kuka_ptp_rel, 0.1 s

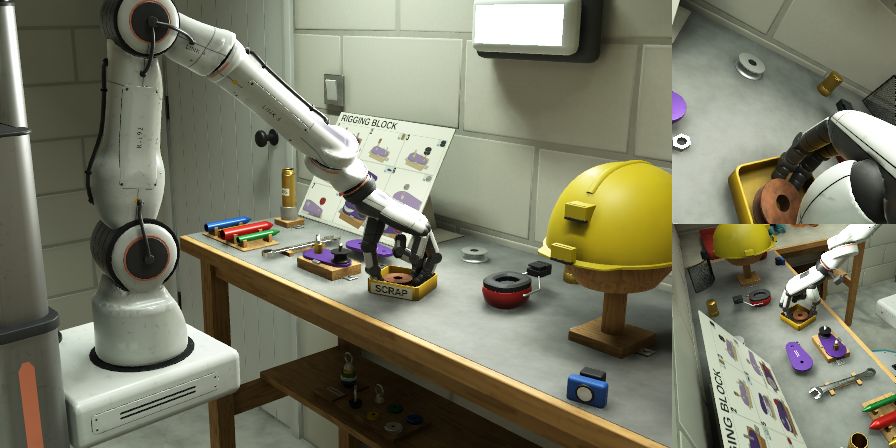R joints 10 -1 131 -46 22 50, 552 -115 24, 0 0 -100, 86 -51 0, 51, tips 20 30 176, 34 101 177, 9 103 178, -14 61 79, -31 60 72. Torso joints 457. Base. Camera -511 -1127 533, 64 72 -26, 74 -67 -1

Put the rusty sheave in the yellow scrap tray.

PTP_REL {A1 -0.06, A2 -0.46, A3 -0.13, A4 0.85, A5 0.55, A6 -1.15}
GRIP(56.6)
